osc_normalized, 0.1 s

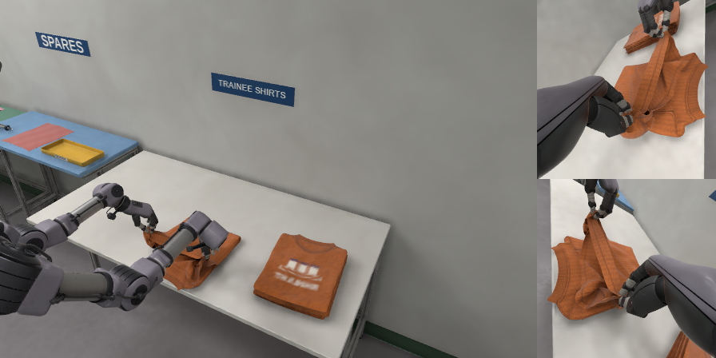R 653 -147 918, 5 6 -100, 66 75 8, 0, tips 15 41 123, 21 56 125, 5 57 125, -11 51 122, -29 52 110. L 647 135 918, 6 -5 -100, -73 68 -8, 0, tips 16 -47 121, 22 -59 126, 5 -57 126, -11 -50 122, -29 -52 109. Base. Camera -139 -841 1900, 74 41 -53, 50 -87 2

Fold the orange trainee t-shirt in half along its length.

[0.000, 0.000, 0.000, 0.000, 0.000, 0.000, 1.00, 0.000, 0.000, 0.000, 0.000, 0.000, 0.000, 0.000, 0.000, 0.000, 0.000, 0.000, 0.000, 0.000, 0.000, 0.000, 0.000, 0.000, 0.000, 0.000, 0.000, 0.000, 1.00, 0.000, 0.000, 0.000, 0.000, 0.000, 0.000, 0.000, 0.000, 0.000, 0.000, 0.000, 0.000, 0.000, 0.000, 0.000, 0.023, 0.000, 0.000]
